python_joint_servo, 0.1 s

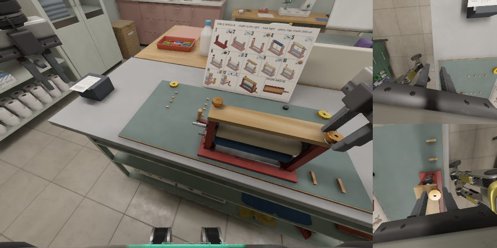R joints 123 85 -101 136 -72 104 -26, 275 -308 1081, 0 0 -100, -98 19 0, 37. L joints 103 64 -82 100 -80 109 -87, 420 330 1119, 0 0 -100, 82 -57 0, 26. Torso joints 441. Base. Head 0 50. Camera 117 0 1310, 64 0 -77, 0 -100 0
right.servo_j([2.151, 1.483, -1.758, 2.367, -1.253, 1.807, -0.461])
right.gripper.move(0.037)
left.servo_j([1.804, 1.119, -1.427, 1.747, -1.404, 1.898, -1.518])
left.gripper.move(0.026)
torso.move(0.441)
base.move(0.000, 0.000, 0.000)
head.move(-0.001, 0.873)

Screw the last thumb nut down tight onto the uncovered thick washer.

right.servo_j([2.109, 1.484, -1.716, 2.367, -1.255, 1.810, -0.974])
